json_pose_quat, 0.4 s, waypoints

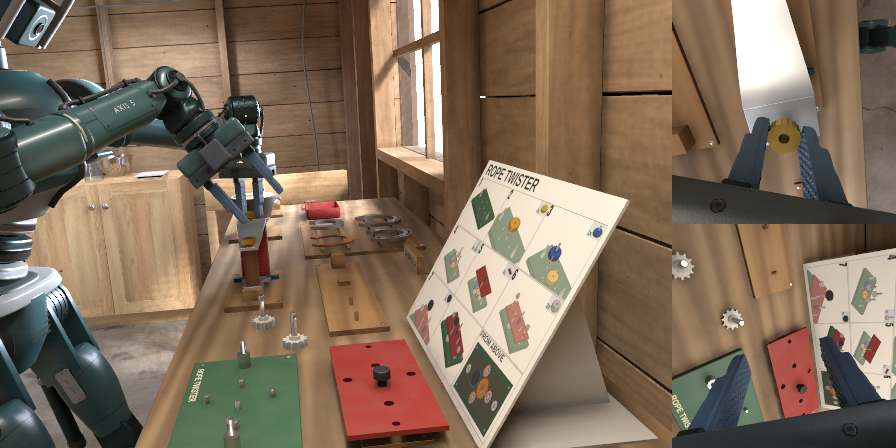R 510 -141 234, 57 11 -81, 79 19 58, 60. L 410 202 158, 0 -1 -100, -97 25 0, 26. Base. Camera 726 -1057 381, -11 97 -20, 99 10 -6
{"right": {"position": [0.510, -0.141, 0.234], "rotation": [0.201, 0.591, 0.746, 0.231], "gripper": 0.060}, "left": {"position": [0.410, 0.202, 0.158], "rotation": [0.004, 0.613, -0.790, 0.003], "gripper": 0.026}, "base": [0.000, 0.000, 0.000]}

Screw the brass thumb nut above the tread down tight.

{"right": {"rotation": [0.202, 0.591, 0.746, 0.231]}, "left": {"position": [0.410, 0.202, 0.159], "rotation": [0.004, 0.528, -0.849, 0.003], "gripper": 0.016}}
